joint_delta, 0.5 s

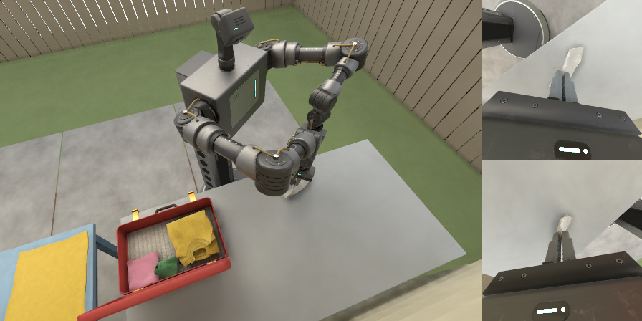R joints 103 13 -110 111 -70 7 83, 457 -96 225, -2 0 -100, -98 -22 2, 5. L joints 104 16 -110 122 -69 5 112, 414 118 225, -3 0 -100, 99 15 -3, 3. Torso joints 806. Base. Camera 570 -648 1146, -34 46 -82, 83 56 -3

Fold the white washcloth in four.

R570581497641519546698502 L542444537454492590408497 B500500500
